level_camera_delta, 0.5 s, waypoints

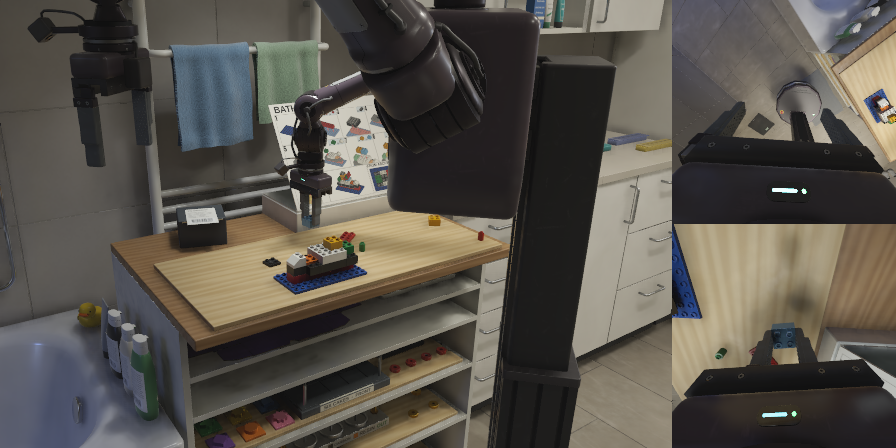R -57 543 1506, 0 100 1, -68 -1 73, 30. L -278 194 806, 0 100 0, 21 0 98, 110. Base. Camera 618, 0 35 94, 100 -1 0

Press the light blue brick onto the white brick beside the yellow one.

R521436331499513500471 L501500499500500500500 B500500500
